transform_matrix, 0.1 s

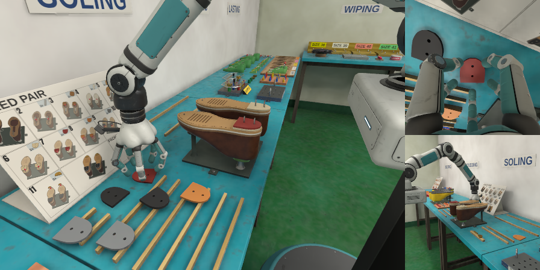R 656 182 833, 0 0 -100, -57 -82 0, 67, tips 0 -41 147, 39 -13 146, 24 33 146, -25 34 146, -40 -13 146. Base. Camera 293 574 1209, 36 -80 -48, -92 -40 -1
matrix: 0.822 -0.570 -0.003 0.656 -0.570 -0.822 -0.003 0.182 -0.001 0.004 -1.000 0.833; gripper: 0.067; thumb: 0.000 -0.041 0.147; index: 0.039 -0.013 0.146; middle: 0.024 0.033 0.146; ring: -0.025 0.034 0.146; little: -0.040 -0.013 0.146
base: 0.000 0.000 0.000

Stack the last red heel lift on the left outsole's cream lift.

matrix: 0.812 -0.584 0.000 0.656 -0.584 -0.812 0.003 0.181 -0.002 -0.003 -1.000 0.819; index: 0.039 -0.012 0.146; little: -0.040 -0.012 0.146
